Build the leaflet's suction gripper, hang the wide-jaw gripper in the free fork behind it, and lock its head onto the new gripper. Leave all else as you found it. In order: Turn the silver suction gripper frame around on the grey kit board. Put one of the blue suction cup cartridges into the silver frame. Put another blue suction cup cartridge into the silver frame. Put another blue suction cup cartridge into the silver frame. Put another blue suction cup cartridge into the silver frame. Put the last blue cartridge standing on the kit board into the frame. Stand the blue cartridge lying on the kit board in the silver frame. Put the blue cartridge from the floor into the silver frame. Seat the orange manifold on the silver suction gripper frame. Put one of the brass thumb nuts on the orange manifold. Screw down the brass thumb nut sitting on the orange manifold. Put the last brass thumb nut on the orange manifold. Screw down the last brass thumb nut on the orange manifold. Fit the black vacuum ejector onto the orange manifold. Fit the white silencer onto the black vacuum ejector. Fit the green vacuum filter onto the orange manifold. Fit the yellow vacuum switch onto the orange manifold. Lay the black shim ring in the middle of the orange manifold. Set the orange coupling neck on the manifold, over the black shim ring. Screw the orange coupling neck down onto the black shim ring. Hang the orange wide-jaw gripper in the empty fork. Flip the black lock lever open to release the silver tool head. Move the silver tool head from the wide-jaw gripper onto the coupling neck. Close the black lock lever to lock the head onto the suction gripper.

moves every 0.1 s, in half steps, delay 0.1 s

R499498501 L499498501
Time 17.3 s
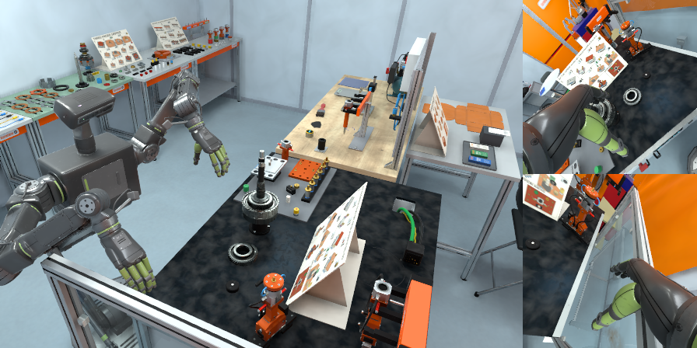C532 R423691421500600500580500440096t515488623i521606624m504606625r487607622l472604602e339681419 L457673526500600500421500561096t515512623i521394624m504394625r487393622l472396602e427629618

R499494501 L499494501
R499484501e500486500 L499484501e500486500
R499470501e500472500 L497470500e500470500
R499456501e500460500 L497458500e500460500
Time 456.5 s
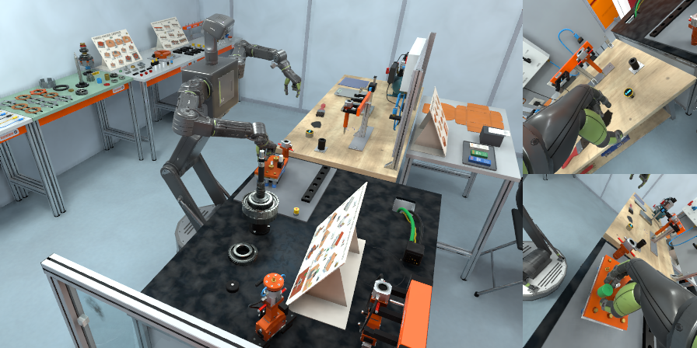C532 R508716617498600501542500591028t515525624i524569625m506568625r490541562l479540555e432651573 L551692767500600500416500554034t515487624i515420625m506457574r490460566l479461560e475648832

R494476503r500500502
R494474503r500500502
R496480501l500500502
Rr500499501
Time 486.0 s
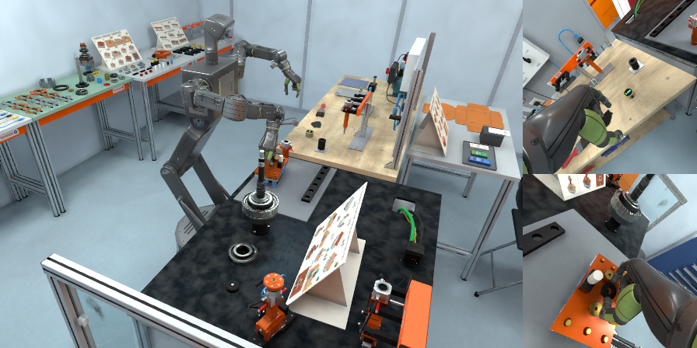C532 R519721623505600506468507405017t517524607i517568608m507544565r490542557l478541552e478645592 L551692767500600500416500554034t515487624i515420625m506457574r490460566l479461560e475648832

R497510500i501496499
Rt500501500i500499500
Rt500499500i500501500
Rt500496500i500503500
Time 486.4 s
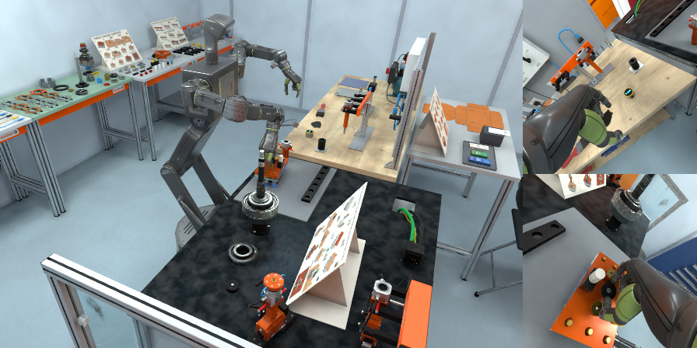C532 R519722624505600506468507405017t517524607i517568608m507544565r490542557l478541552e479646592 L551692767500600500416500554034t515487624i515420625m506457574r490460566l479461560e475648832

Rt499495500i499504500
Rt499497500
Rt500499500
Ri499503500
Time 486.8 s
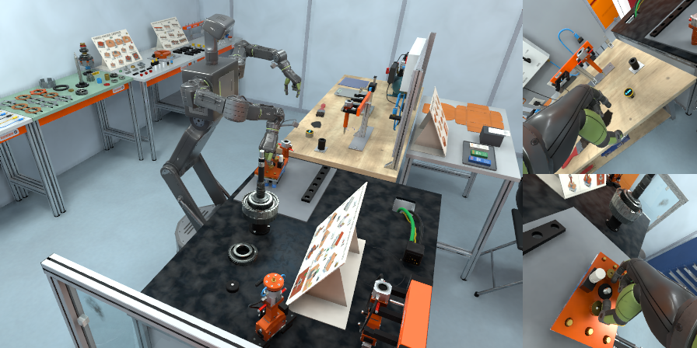C532 R519723624505600506468507405023t516520607i517570608m507544565r490542557l478541552e479646592 L551692767500600500416500554034t515487624i515420625m506457574r490460566l479461560e475648832

hold
Ri499504500
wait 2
R497498497i499504501
Rr500500501
R497498497
Ri499504501
Rt499496500i498510501m500499503r500500502l500499502
R496500496i498511501m500500506r500500504
R494500494500500500500i498512501m500500506r500500506l500498505
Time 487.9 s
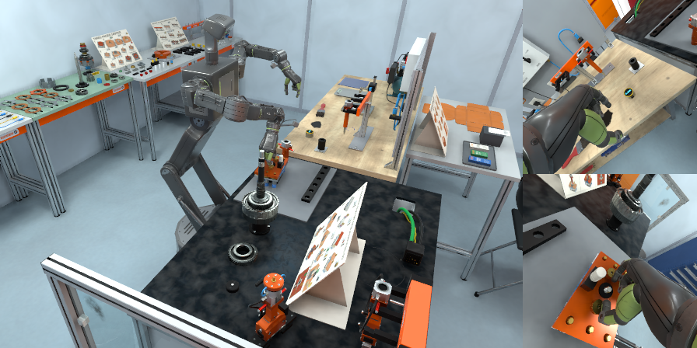C532 R519723624505600506468507405024t517519607i517573607m507544565r490542558l478541553e479646592 L551692767500600500416500554034t515487624i515420625m506457574r490460566l479461560e475648832

R494500491m500500506r500500506
R494496489i499511501r500501507l501499504
R494486489i499510500r500500506
R493472490i499509500r500500506l501500502
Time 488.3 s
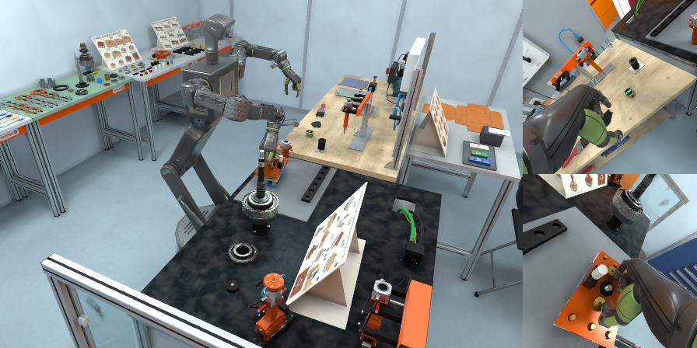C532 R520722625505600506469507405030t516516607i516578608m507543573r490541566l478539558e479646593 L551692767500600500416500554034t515487624i515420625m506457574r490460566l479461560e475648832

R496456496i500501500r500499503
R497450500i500494500r500500499e493470498
R499458501i501493500m499500501r500500498e497460506
R499470501r500500498e498458510
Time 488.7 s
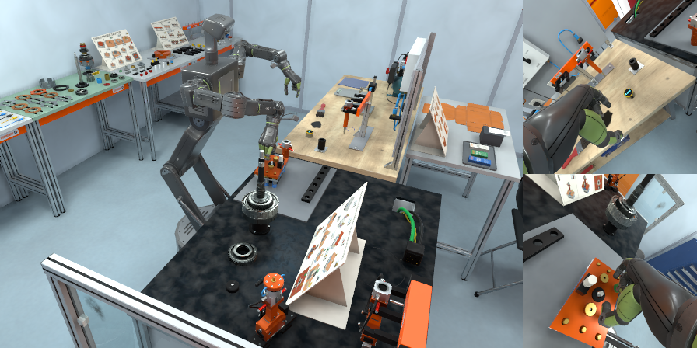C532 R519713623505600506468507405032t516516607i515581608m507543574r490540569l479539560e477641591 L551692766500600500416500554034t515487624i515420625m506457574r490460566l479461560e475648832

Rr500500498
Ri500499500r500500498
R497498497
hold
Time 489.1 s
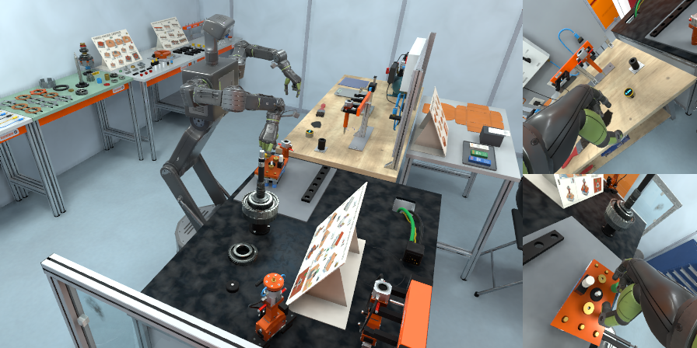C532 R519711623505600506469507405030t516516607i516578608m506543574r490540567l479539560e477636593 L551692767500600500416500554034t515487624i515420625m506457574r490460566l479461560e475648832

Ri500500501
Rt501497506i500505508m500500508
Rt502489514i502515516m499507528
Rt500480515i504523514m499533545
Rt497477509i505520507m500557540
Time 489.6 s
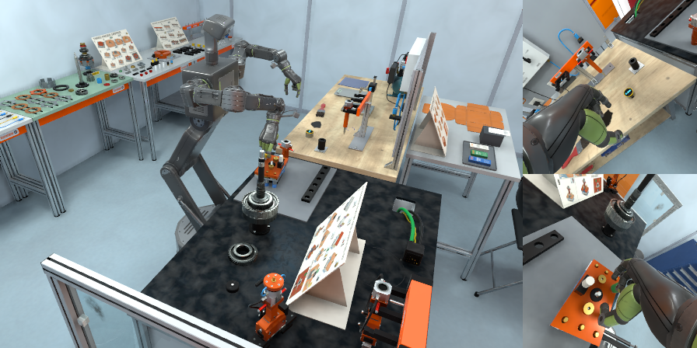C532 R519711623505600506468507405034t516514611i516582614m506543580r490540566l479539560e477636593 L551692767500600500416500554034t515487624i515420625m506457574r490460566l479461560e475648832

Rt500484503i506510501m502549520
Rt499493500i504503500m502532504
Rt500498499m501513499
Rt499499500
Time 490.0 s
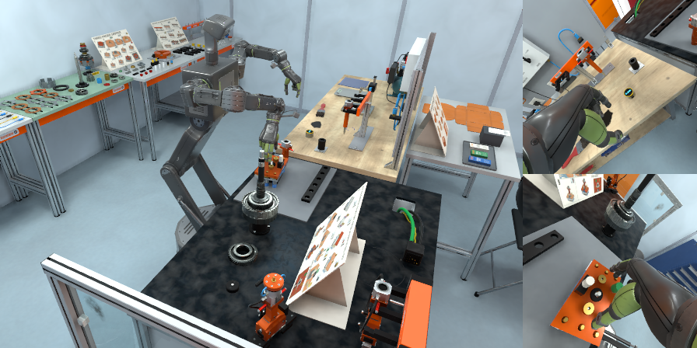C532 R519711623505600506469507405096t516489623i523605624m506600626r490540566l479539560e477636593 L551692767500600500416500554034t515487624i515420625m506457574r490460566l479461560e475648832

R499492499500498500500t500509501i500488501m500489500
R500478500500492500500t500517501
R500468506500478500500i500488500m500488500
R504466516500456500500t500512500i501489500m500488500
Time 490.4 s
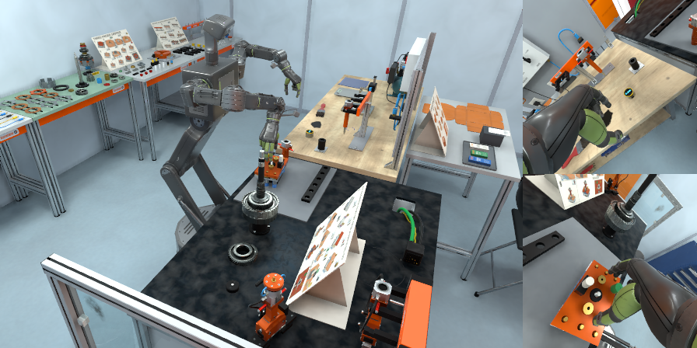C532 R519709623505600506471507405083t515497624i523595626m506596625r490540566l479539560e476635593 L551692767500600500416500554034t515487624i515420625m506457574r490460566l479461560e475648832

R508470526499436501500t500507500i501488500m500488500
R514478534499426501500t500506500i500499500m500499500
R516482537499424501500t500510500i499499500m500499500r500500498l500501498e493480501
R516486540500424500500t500501500i500499500m500499500r500500499l500501500e490482498
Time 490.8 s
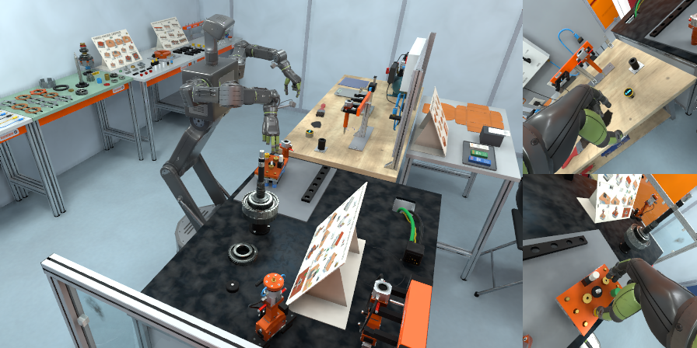C532 R521703629501600506513506401059t515510624i524584626m506584625r490540566l479539560e474631592 L551692767500600500416500554034t515487624i515420625m506457574r490460566l479461560e475648832

R516488543499422499500t500503500i500495500m500495500r500500499l500500499e489488494
R516490543499422499500t500498500i500498500m500498500r500500501l500500501e486494491
R515492541499422499500t500502500m500499500e483498488
R515492541501422499500t500498500i500499500m500499500e480502486
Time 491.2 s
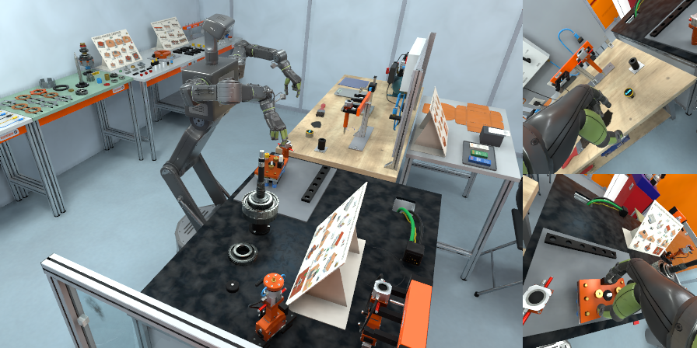C532 R526701638498600504565504424053t515514624i524582626m506583626r490540565l479539559e472628592 L551692767500600500416500554034t515487624i515420625m506457574r490460566l479461560e475648832

R516492543501424499500e483504486
R516496543500424497500e486508486
R516498543500422497500e487512487
R516498543501422499500e490512490
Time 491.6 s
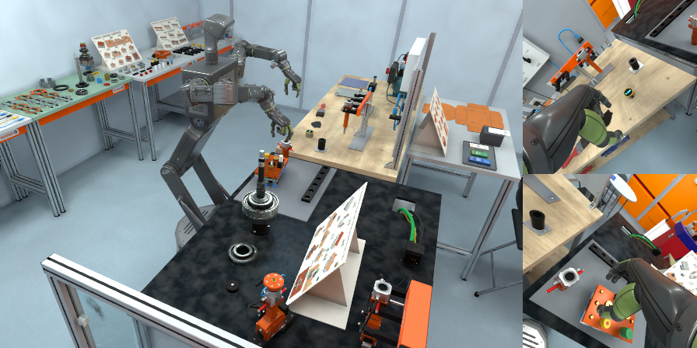C532 R530700647497600501596503473054t515512624i524581626m506582626r490540566l478540559e469629589 L551692767500600500416500554034t515487624i515420625m506457574r490460566l479461560e475648832

R515500541501424499500e496510493
R515502541503424497500e503510497
R516504540503422497500e510512502
R515508538503424497500
